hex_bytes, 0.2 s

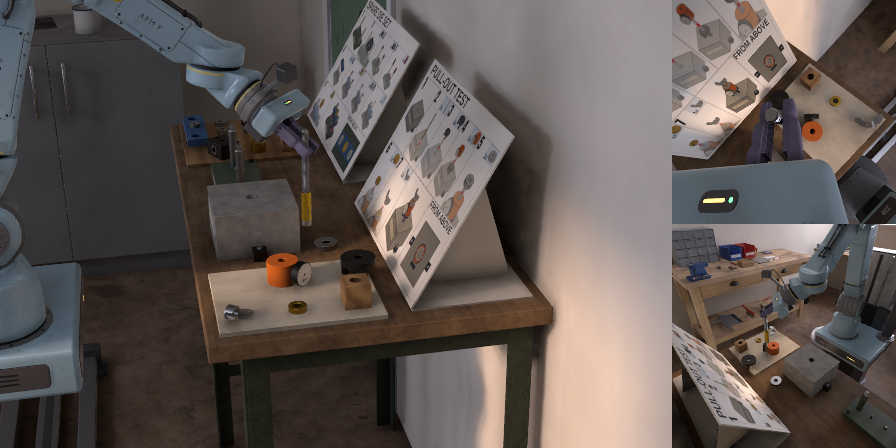R -60 578 1597, 71 59 -38, -48 0 -88, 11. Camera 801, -1 40 91, 100 2 0

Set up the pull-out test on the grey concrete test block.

6D86DD6468C480676DFFF
